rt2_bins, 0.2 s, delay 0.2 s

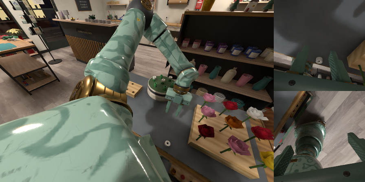R 354 -210 302, 0 0 -100, 0 -100 0, 110. L 374 280 102, -24 -23 -94, 71 -71 -1, 41. Base. Head 70 43. Camera 102 79 512, 25 69 -68, 94 -34 0

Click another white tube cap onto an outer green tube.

0 128 128 128 128 128 128 0 108 98 119 121 134 132 154 128 128 128 128 128
